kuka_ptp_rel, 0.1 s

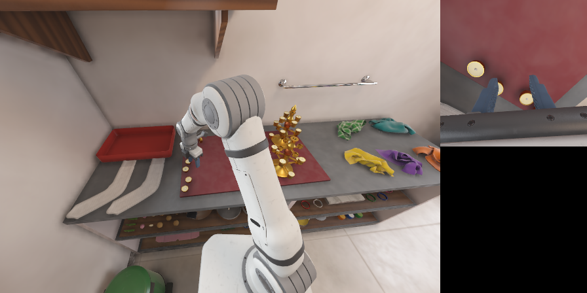R joints -35 31 104 0 46 75, 489 301 93, 0 -1 -100, -64 -77 1, 47. Torso joints 457. Base. Camera 5 152 691, 71 2 -70, 3 -100 0

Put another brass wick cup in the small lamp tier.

PTP_REL {A1 -0.95, A2 1.32, A3 -1.08, A4 0.02, A5 -0.26, A6 0.94}
